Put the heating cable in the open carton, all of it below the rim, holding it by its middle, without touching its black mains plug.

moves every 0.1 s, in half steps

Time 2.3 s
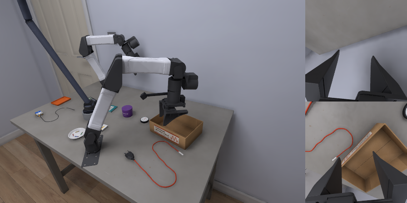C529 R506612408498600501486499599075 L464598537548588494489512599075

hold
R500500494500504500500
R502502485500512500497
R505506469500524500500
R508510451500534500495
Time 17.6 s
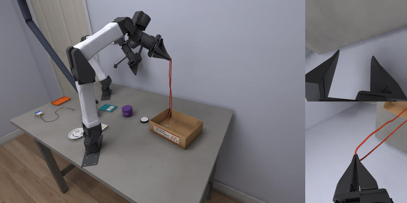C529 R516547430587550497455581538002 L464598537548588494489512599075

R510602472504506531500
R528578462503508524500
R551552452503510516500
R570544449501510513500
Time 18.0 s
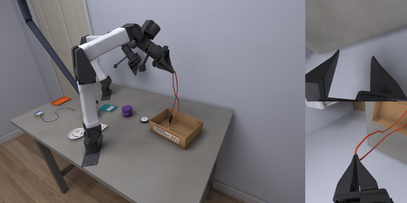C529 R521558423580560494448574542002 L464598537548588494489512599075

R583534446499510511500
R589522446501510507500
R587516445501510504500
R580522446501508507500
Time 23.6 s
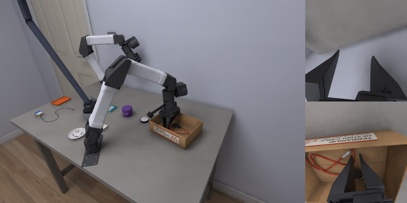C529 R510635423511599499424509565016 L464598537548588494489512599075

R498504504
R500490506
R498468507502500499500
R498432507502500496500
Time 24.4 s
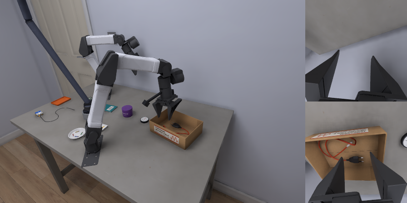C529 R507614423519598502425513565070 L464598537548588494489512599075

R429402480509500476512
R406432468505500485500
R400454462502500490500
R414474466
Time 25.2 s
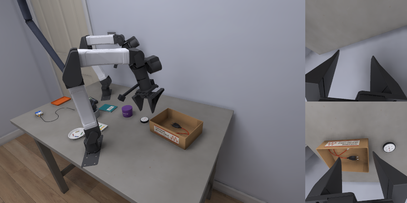C529 R487600416529596506427518566074 L464598537548588494489512599075

R492500497
hold
hold
hold
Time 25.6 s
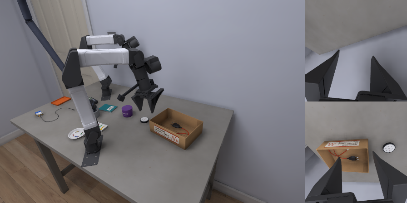C529 R487601416529596506427518566074 L464598537548588494489512599075

hold
hold
hold
hold
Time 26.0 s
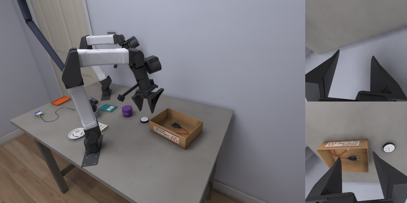C529 R487601416529596506427518566074 L464598537548588494489512599075

done
